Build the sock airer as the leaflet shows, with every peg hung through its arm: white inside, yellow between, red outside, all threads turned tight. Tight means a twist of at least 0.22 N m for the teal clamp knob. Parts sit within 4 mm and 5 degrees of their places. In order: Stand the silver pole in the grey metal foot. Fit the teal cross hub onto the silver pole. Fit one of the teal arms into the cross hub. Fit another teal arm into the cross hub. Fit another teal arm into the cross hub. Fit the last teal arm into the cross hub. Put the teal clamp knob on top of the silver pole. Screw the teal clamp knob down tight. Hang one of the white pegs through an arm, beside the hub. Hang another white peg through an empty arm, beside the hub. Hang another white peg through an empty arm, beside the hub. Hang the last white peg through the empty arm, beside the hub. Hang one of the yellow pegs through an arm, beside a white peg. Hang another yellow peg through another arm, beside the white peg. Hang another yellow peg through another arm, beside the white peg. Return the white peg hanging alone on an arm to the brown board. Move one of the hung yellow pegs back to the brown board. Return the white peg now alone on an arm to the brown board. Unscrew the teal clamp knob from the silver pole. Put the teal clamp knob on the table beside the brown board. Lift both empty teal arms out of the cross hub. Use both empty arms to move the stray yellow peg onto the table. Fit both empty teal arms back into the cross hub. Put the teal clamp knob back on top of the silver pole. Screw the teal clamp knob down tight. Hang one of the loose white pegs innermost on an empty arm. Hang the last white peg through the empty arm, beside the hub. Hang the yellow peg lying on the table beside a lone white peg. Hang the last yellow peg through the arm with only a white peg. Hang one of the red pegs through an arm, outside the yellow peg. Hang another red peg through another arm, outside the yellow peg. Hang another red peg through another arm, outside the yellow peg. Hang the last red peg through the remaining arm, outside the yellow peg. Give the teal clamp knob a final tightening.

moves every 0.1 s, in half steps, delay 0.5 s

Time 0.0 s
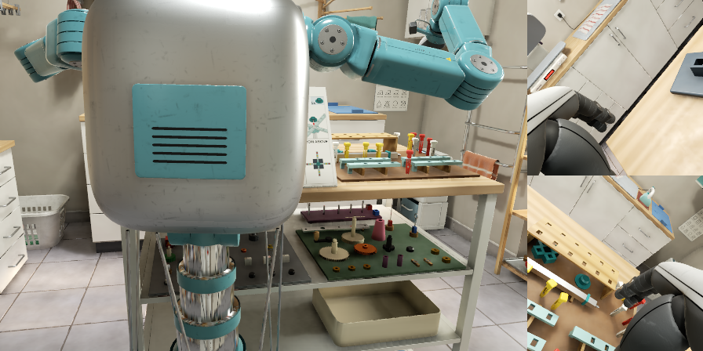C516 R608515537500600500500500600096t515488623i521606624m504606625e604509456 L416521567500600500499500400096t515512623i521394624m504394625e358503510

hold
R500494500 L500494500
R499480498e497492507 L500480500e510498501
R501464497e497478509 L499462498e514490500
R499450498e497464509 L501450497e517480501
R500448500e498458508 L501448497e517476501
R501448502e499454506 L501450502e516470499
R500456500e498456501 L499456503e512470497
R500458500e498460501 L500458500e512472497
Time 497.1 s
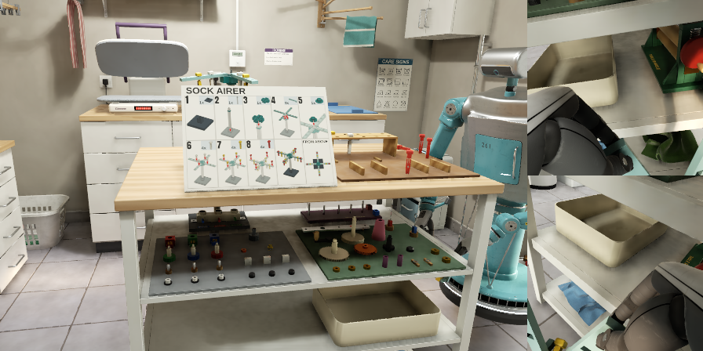C516 R681684640531588464413511451000t516540624i517552625m506545562e712619735 L697684610478585548588496547000t516459623i517446625m507455563e797619586

hold
hold
R501500502 L501500502
R505502504 L504498502
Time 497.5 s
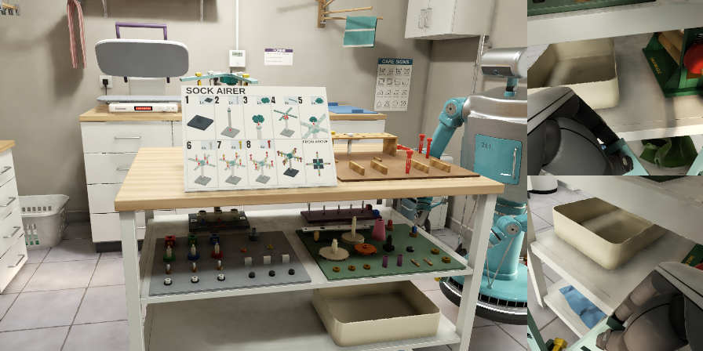C516 R679683641533587462414511451000t516540624i517552625m506545562e709618736 L695684608477583551588496547000t516459623i517446625m507455563e795618583

R509502506 L509496506
R512502507 L512498507
R511500505 L512500507
R508500502 L506500506i505524488
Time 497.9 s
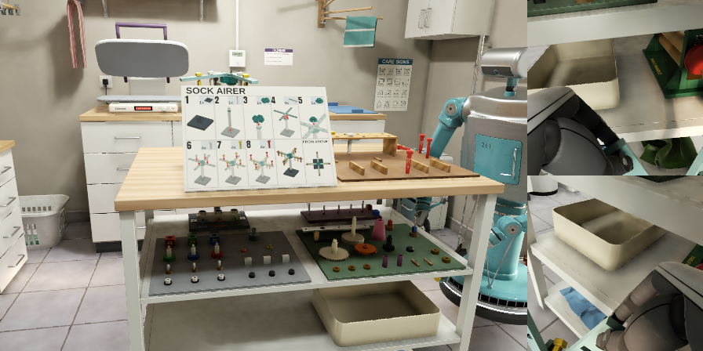C516 R678683640533586462414511451000t516540624i517552625m506545562e709618736 L695684608477583551588496547000t516459623i517446625m507455563e795618582

hold
L501500502
hold
hold
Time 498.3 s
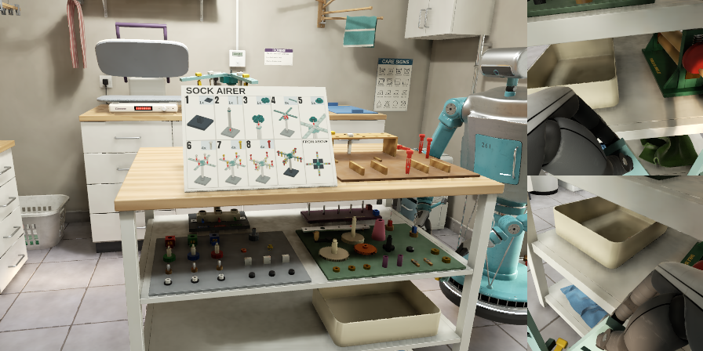C516 R680684642533586462414511451000t516540624i517552625m506545562e710618737 L697683609477583551588496547000t516459623i517446625m507455563e797618583

hold
hold
R500498500 L500496500
R500490500e503492501 L500490500e500492500
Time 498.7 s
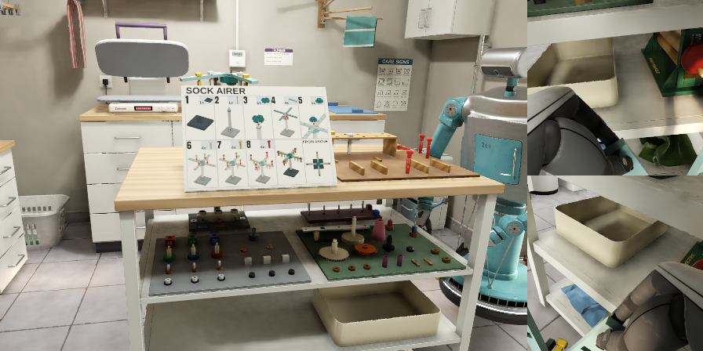C516 R681684642533586462414511451000t516540624i517552625m506545562e711618737 L698683609476583551588496547000t516459623i516446625m507455563e798618583

R500480500e509484499 L499482498e501484504
R500472500498500501500e512474497 L497472499e500474507
R500466500e512468497 L498464501e501466509
R499456498e512462497 L500456500t505475488e503460508
